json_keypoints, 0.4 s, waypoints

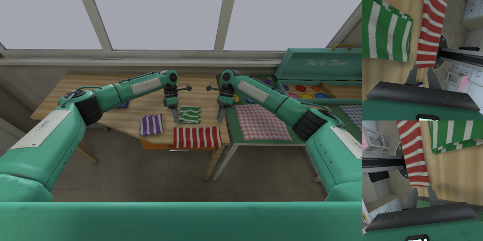R 600 -202 805, -53 17 -83, 85 0 -53, 27. L 598 24 805, -52 -17 -84, -85 2 52, 27. Base. Head 0 52. Camera 132 -1 1394, 61 0 -79, 0 -100 0
{"right": {"points": [663.5, -222.1, 904.6, 580.2, -202.2, 817.2, 620.3, -202.1, 791.9]}, "left": {"points": [660.4, 44.2, 905.8, 578.1, 24.3, 817.5, 618.6, 23.2, 792.7]}, "base": [0.0, 0.0, 0.000], "head": [-0.002, 0.907]}

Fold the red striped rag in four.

{"right": {"points": [633.5, -222.9, 935.0, 564.1, -202.9, 836.1, 608.6, -202.9, 816.8]}, "left": {"points": [639.0, 37.2, 930.4, 573.2, 20.8, 828.2, 620.0, 13.4, 811.6]}, "base": [0.5, 0.0, 0.000], "head": [-0.005, 0.907]}
